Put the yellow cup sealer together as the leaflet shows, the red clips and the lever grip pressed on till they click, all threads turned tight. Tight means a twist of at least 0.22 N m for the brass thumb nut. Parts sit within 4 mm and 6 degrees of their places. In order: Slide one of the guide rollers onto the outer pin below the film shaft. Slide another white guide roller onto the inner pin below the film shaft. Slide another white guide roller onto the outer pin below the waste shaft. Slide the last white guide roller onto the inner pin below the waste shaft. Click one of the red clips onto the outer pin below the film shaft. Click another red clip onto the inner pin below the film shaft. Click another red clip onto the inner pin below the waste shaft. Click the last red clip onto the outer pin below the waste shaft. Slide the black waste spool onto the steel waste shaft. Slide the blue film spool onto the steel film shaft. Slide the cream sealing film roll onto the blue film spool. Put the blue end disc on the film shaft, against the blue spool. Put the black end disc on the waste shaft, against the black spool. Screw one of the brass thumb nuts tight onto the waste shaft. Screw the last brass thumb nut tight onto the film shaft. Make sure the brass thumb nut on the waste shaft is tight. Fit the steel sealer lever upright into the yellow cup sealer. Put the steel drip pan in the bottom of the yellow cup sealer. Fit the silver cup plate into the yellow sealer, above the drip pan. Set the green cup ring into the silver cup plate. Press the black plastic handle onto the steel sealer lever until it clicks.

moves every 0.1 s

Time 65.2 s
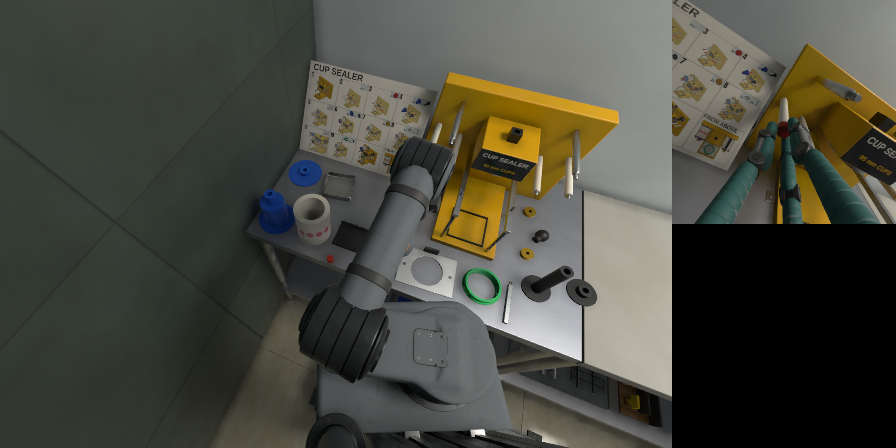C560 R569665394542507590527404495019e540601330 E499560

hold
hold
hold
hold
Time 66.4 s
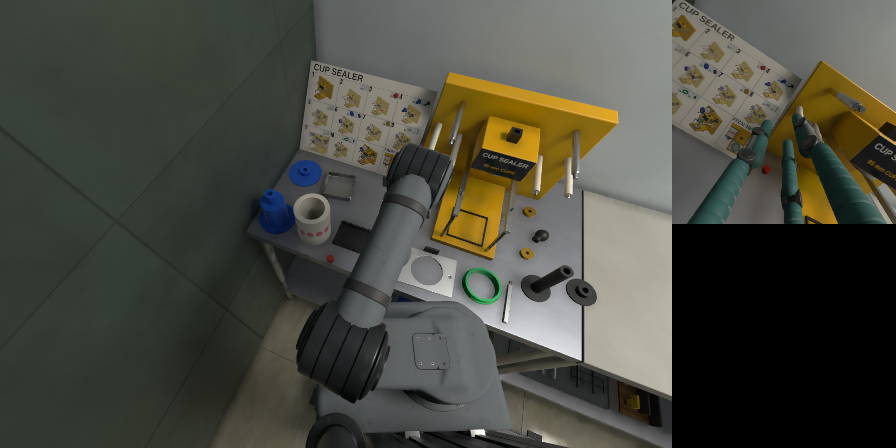C560 R554663390528508596529404500036e538600326 E499560

R450494516499481502500
R449494513499481501500e493490497
R448494509499481500500e492490496
R448494505498480500500e496489496
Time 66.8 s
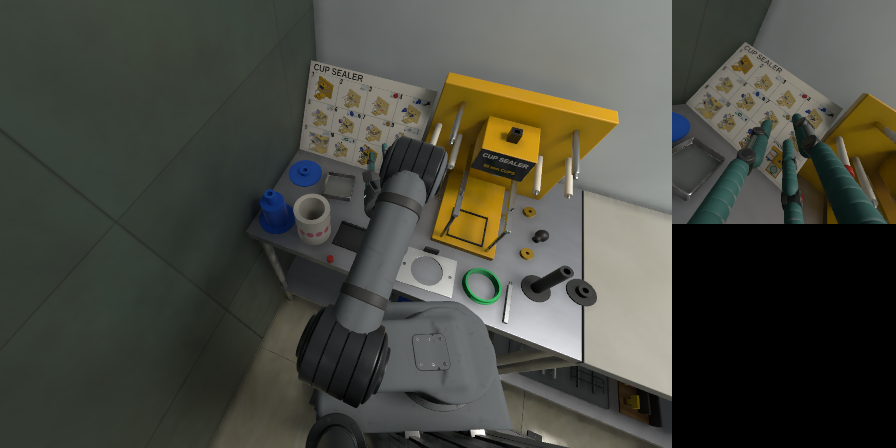C560 R532660395500510599529405510036e534595325 E499560

R449495503498480500500
R450495499498481500500
R450495496499481499500
R451496492499481499500
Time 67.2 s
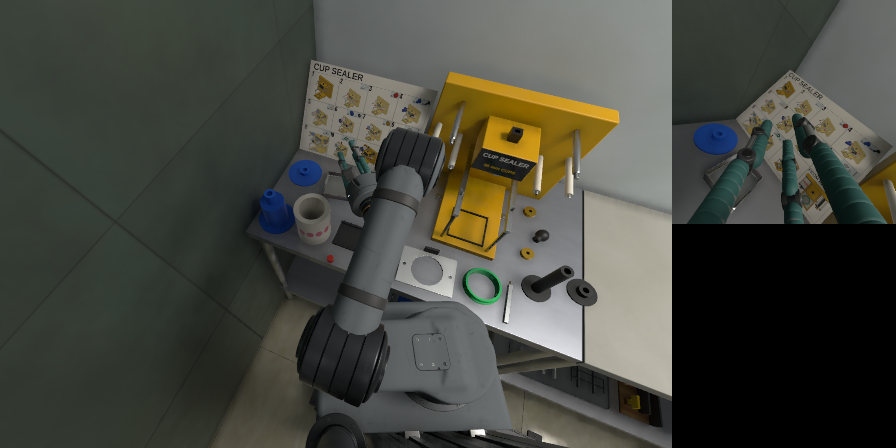C560 R510658394472513595523405520036e532590324 E499560

R452497489498480498500
R454498485498480498500
R455498483499481498500
R456499480499481497500
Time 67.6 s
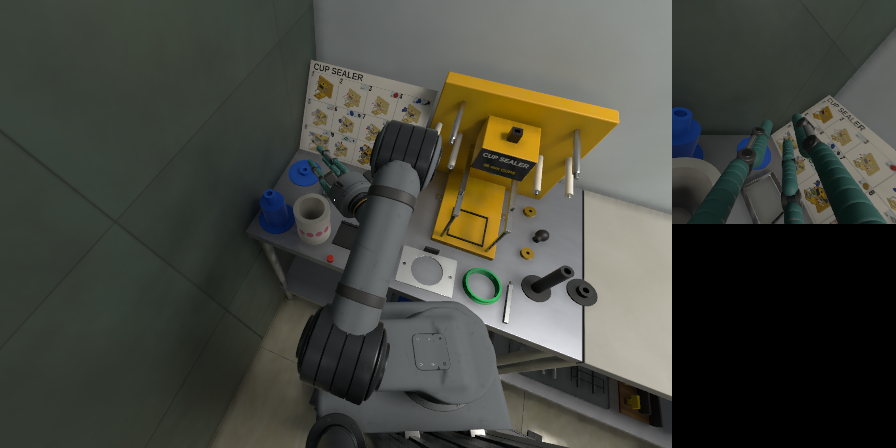C560 R490657387447517583513405528036e529587324 E499560

R459499477499481496500
R463500475499481496500e495492494
R465502473499481496500e494492495
R467502471499481495500
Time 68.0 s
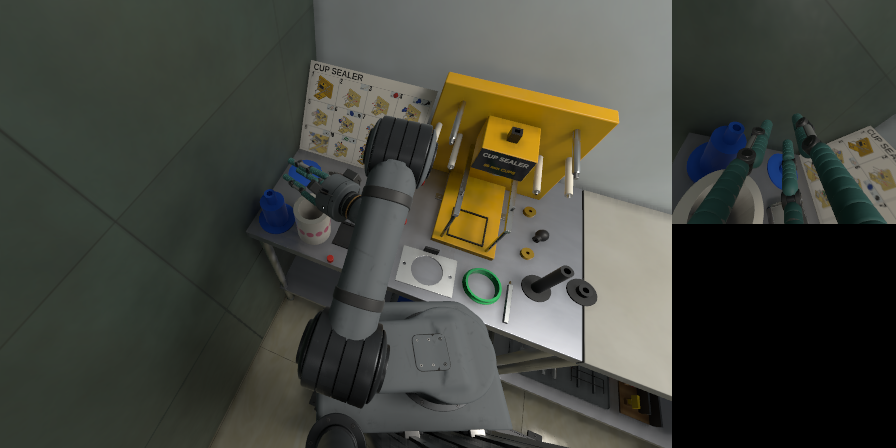C560 R474657376428522565499405531036e526583323 E499560

R470503470499482495500
R473504469500482494500
R476505467500482494500
R479506466500482494500
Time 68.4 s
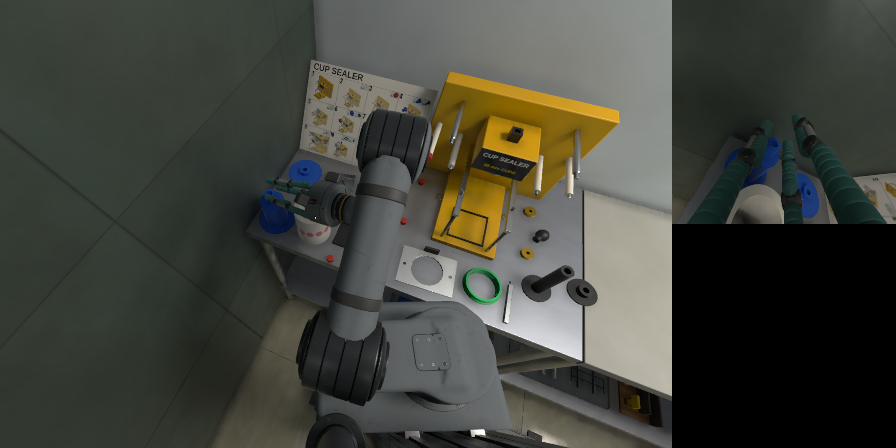C560 R462659362415530544482406528036e524580322 E499560

R482507466500482494500
R486508466500482493500
R489509466501482493500
R492510466501482492500
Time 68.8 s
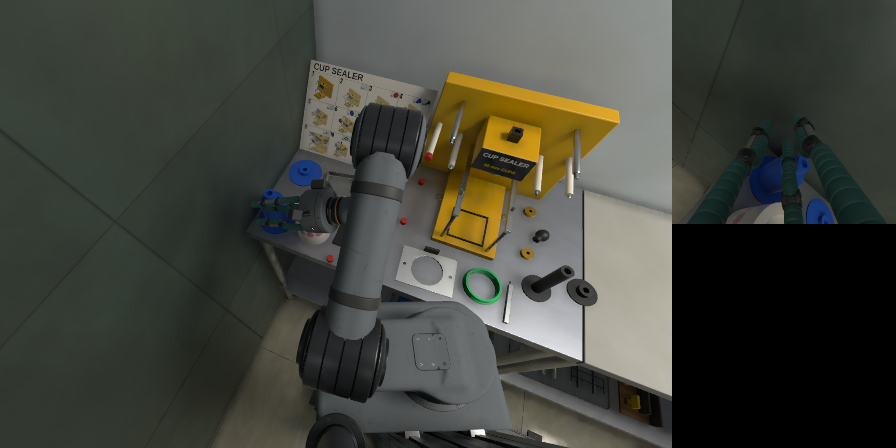C560 R456663347410539521465409520036e521577322 E499560

R495510467502483492500
R498511468502483492500
R501512468502483492500
R504512471503483492500
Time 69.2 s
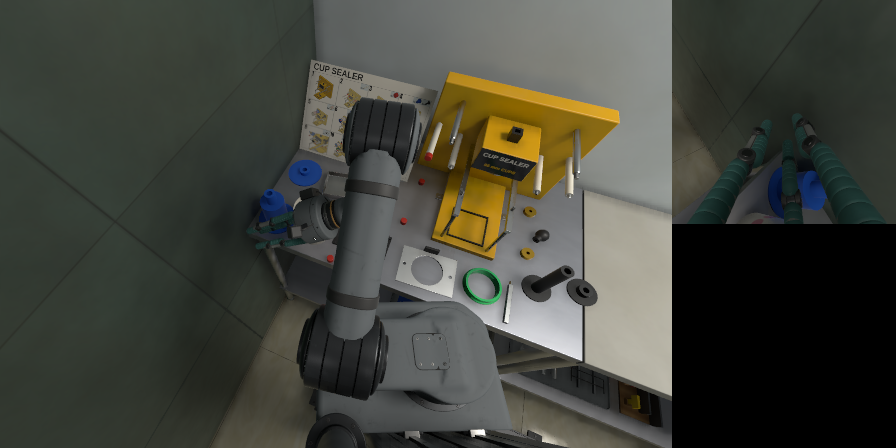C560 R456668333413550499450413506036e519575321 E499560

R506512473503483491500
R509513475504484491500
R511514476504484491500
R514514477504483491500
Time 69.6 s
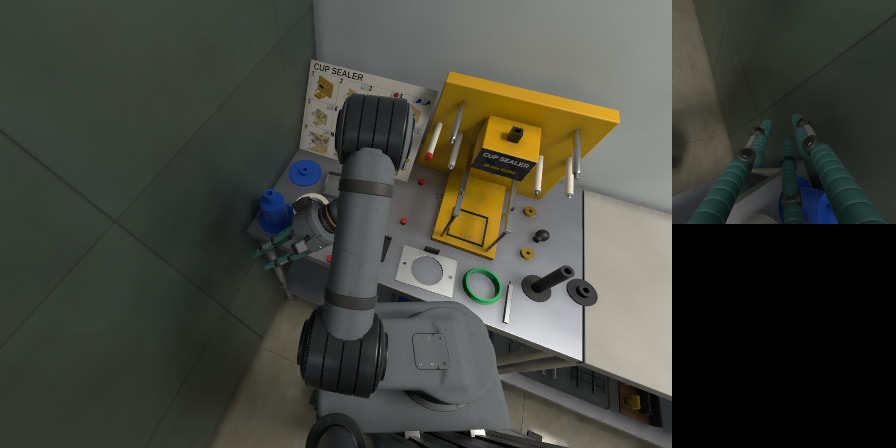C560 R460674322423561483440421487036e516572320 E499560

R516514481505484491500
R517514484506484491500
R518514486506484490500
R519513489506485490500
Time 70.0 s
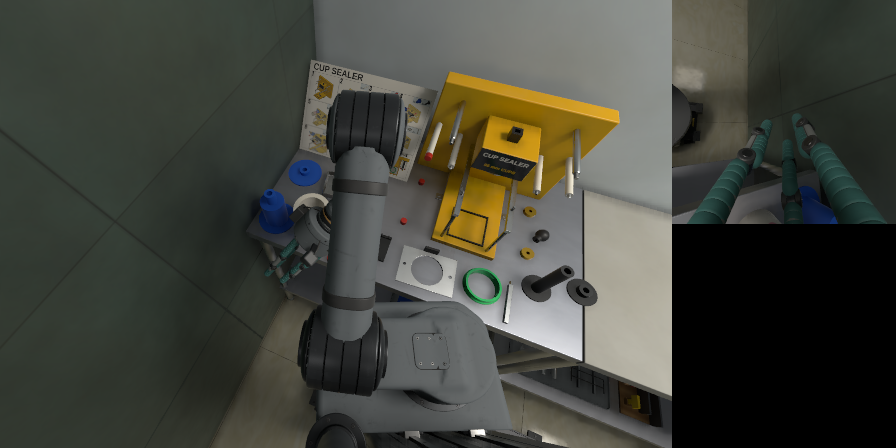C560 R468680315438573472435432466036e513570319 E499560

R521513492506485491500
R522513495507484491500e493497495
R522512498508484491500e492498495
R522511500508485492500e494497495
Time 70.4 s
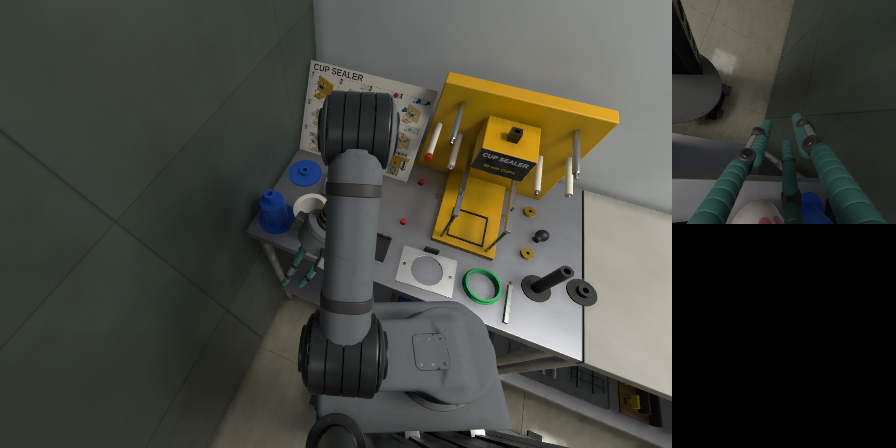C560 R478686313455583468438445444036e510569318 E499560

R522511503508485492500
R521510507509485492500
R521509510509485492500
R520508512509486492500
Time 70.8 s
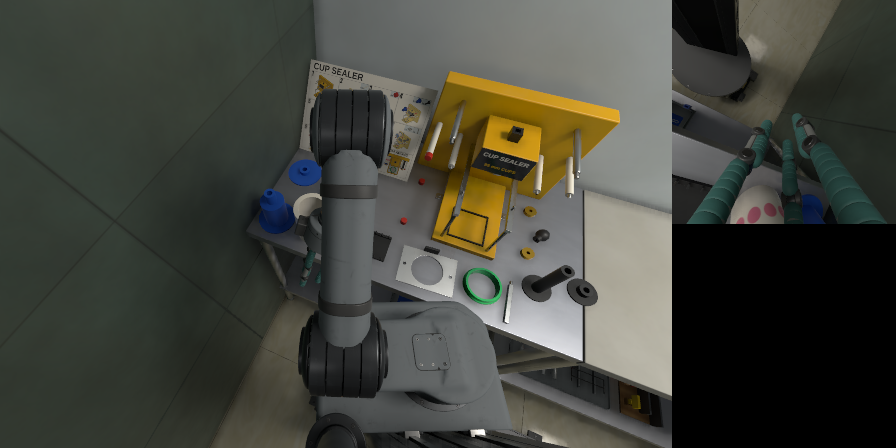C560 R487689316472591471447460425036e508567316 E499560

R519508514510486492500
R518506516510485493500
R516505519510485493500
R514504522511486493500
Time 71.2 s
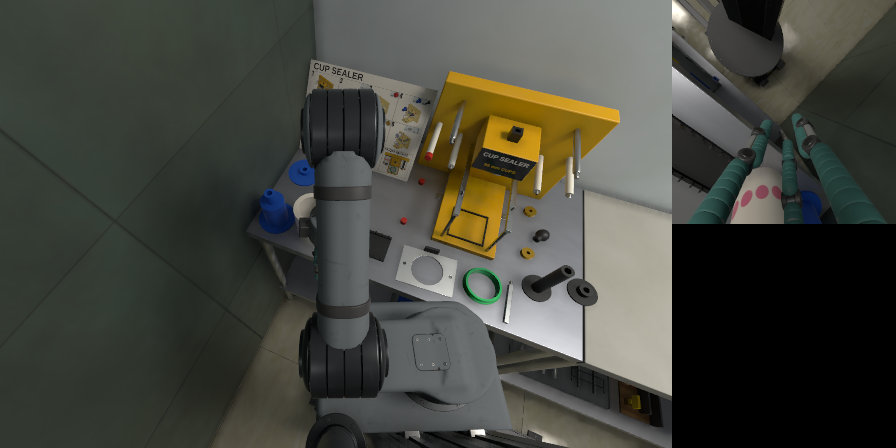C560 R494692324487597481463478410036e506566315 E499560

R512504522511486494500
R510503523511486494500
R508502525511485495500
R506505522509487496500
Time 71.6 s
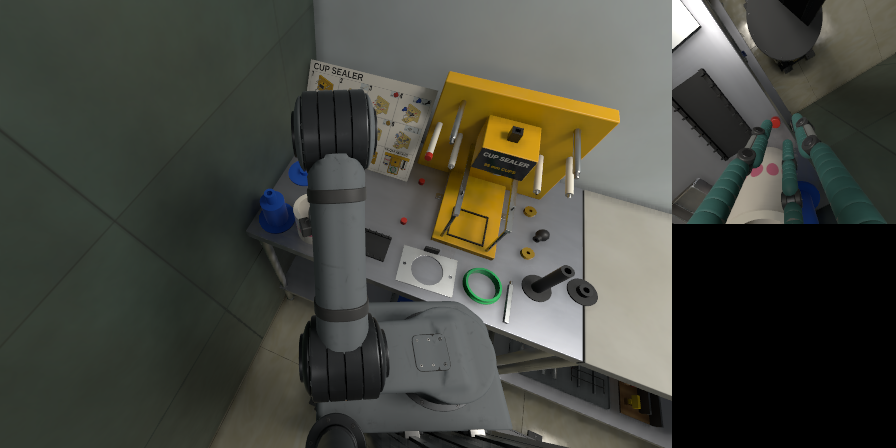C560 R499693335497600496482495402036e503566314 E499560

R504513515507491497500
R502516508504496498500
R501513503502499499500
R501508501
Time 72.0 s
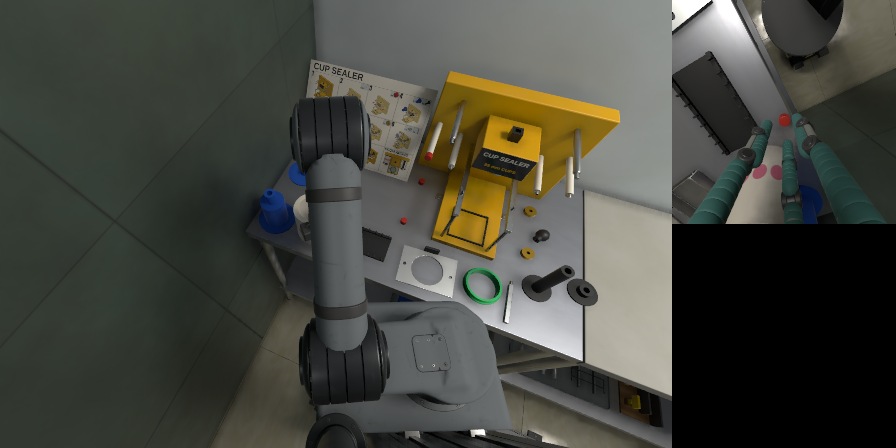C560 R499699338499600500488500401036e502570317 E499560

hold
hold
hold
hold
R498509500
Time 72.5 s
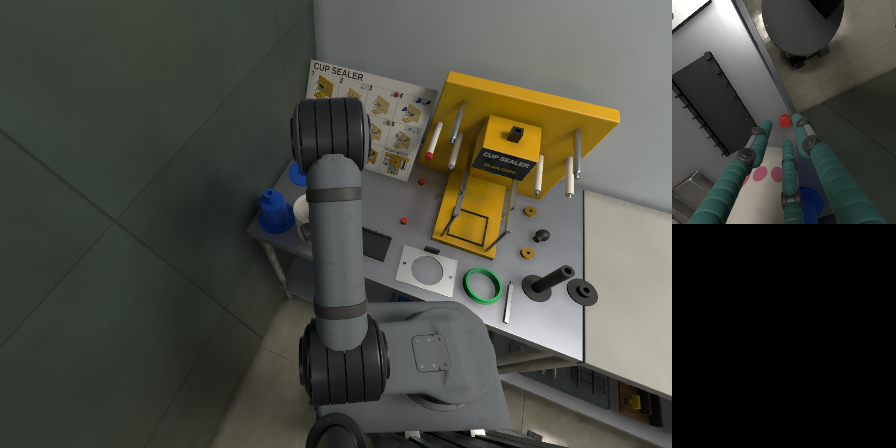C560 R500700338499600501488501401036e502571317 E499560

R497517500499501499500
R498519500
R499517500500501500500
R500513500
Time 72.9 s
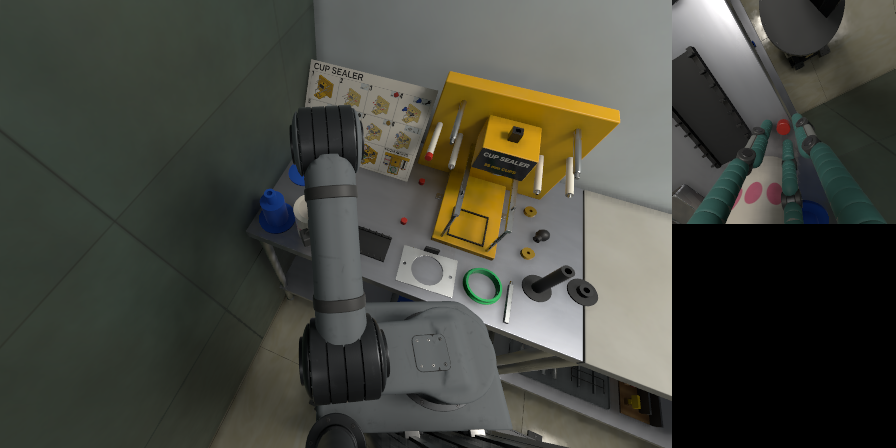C560 R499708338500600500486500401036e501577321 E499560

R501508499
R500504500
hold
hold
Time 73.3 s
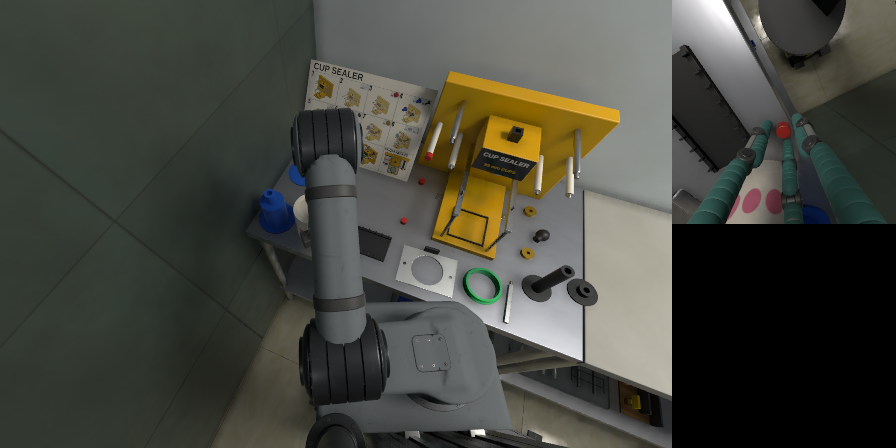C560 R499709338500600500486500401036e501579322 E499560

R500500500500500500464
hold
hold
hold
